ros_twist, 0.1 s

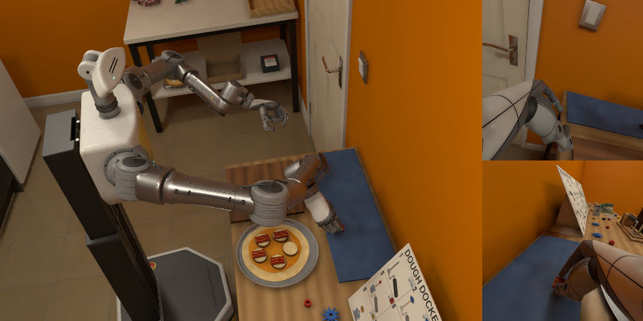R 690 -293 32, 49 -9 -86, -13 -99 3, 5, tips 16 35 135, 17 66 136, 7 47 80, -11 44 71. L 612 147 134, 16 -75 -64, -98 -21 0, 17, tips 16 -27 123, 18 -74 124, 7 -47 80, -11 -43 71. Base. Camera 295 -1196 1330, 8 71 -70, 97 -22 -12

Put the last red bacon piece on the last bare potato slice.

right_twist: {linear: {x: 0.003, y: 0.003, z: -0.017}, angular: {x: 0.00, y: 0.00, z: 0.00}}
right_gripper: {position: 0.005}
right_thumb: {thumb_x: 0.000, thumb_y: 0.000, thumb_z: 0.000}
right_index: {index_x: 0.000, index_y: 0.000, index_z: 0.000}
right_middle: {middle_x: 0.000, middle_y: 0.000, middle_z: 0.000}
right_ring: {ring_x: 0.000, ring_y: 0.000, ring_z: 0.000}
left_twist: {linear: {x: 0.000, y: 0.000, z: 0.000}, angular: {x: 0.00, y: 0.00, z: 0.00}}
left_gripper: {position: 0.017}
left_thumb: {thumb_x: 0.000, thumb_y: 0.000, thumb_z: 0.000}
left_index: {index_x: 0.000, index_y: 0.000, index_z: 0.000}
left_middle: {middle_x: 0.000, middle_y: 0.000, middle_z: 0.000}
left_ring: {ring_x: 0.000, ring_y: 0.000, ring_z: 0.000}
cmd_vel: {linear: {x: 0.000, y: 0.000}, angular: {z: 0.00}}
